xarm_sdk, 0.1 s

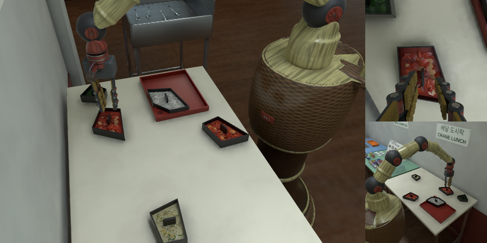R 681 -324 104, -1 0 -100, -75 66 1, 29. Base. Camera 983 460 745, -47 -58 -67, -78 62 0
arm.set_servo_cartesian([680.6, -323.7, 104.3, 179.5, -0.6, -131.3])
arm.set_gripper_position(187)
base.move(0.0, 0.0, 0.0)

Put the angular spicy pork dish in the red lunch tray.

arm.set_servo_cartesian([690.5, -325.2, 102.2, 180.4, -0.1, -132.3])
